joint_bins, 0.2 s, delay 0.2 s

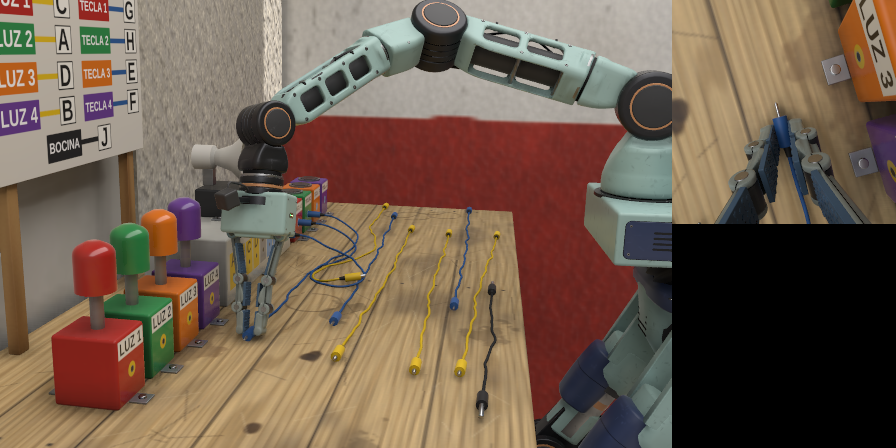R joints 8 70 53 71 -45 53 -41, 614 283 824, 2 26 -96, 100 -9 -1, 12. Torso joints 349. Base. Camera 353 1323 1205, 13 -97 -22, -99 -14 1

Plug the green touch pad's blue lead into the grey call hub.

132 118 130 134 133 131 133 0 128 128 128 128
